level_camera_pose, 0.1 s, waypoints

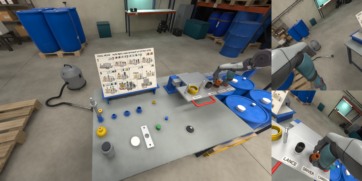R 580 443 551, 4 100 -1, -27 2 96, 23, tips 22 34 153, 34 77 155, 9 77 154. L -648 213 267, 0 100 1, 25 1 -97, 119, tips 21 14 152, 30 -130 154, 6 -130 154. Base. Head -14 44. Camera 647, 0 69 72, 100 0 0
R645611388504600499473502596023t500500500i500500500m500500500 L338553317500600501525501403119t500500500i500500500m500500500 B500500500 E500500

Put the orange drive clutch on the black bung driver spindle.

R645611388504600498472503596008t500510498i499494499m500496499 L338553317500600500524500403119 B500501500 E498500
